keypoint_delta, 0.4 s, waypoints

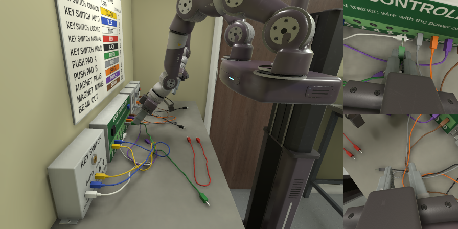R 3 249 971, -27 81 -51, -87 2 49, 31. L -136 338 784, -58 81 -2, -1 1 100, 11. Base. Camera 419, 1 36 93, 100 -4 0

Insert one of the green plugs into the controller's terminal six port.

R500500500 L479521502499498489499499511 B500500500
